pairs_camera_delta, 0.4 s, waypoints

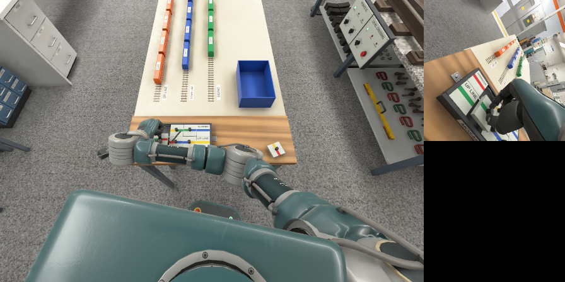R -207 -15 670, 30 29 91, -18 -92 35, 3, tips 15 32 124, 17 56 126, 6 44 71, -10 40 63, -21 39 57. Base. Head 11 66. Camera 676, 0 -41 -91

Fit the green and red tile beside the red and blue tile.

position x=+0 y=+0 z=+0 rotation rx=-0.1 ry=+0.1 rz=-0.6 grip=-3 thumb thumb_x=+1 thumb_y=+4 thumb_z=-1 index index_x=+0 index_y=-3 index_z=-1 middle middle_x=+0 middle_y=+0 middle_z=+0 ring ring_x=+0 ring_y=+0 ring_z=+0 little little_x=+0 little_y=+0 little_z=+0 | base forward=+0 left=+0 turn_left=+0.0
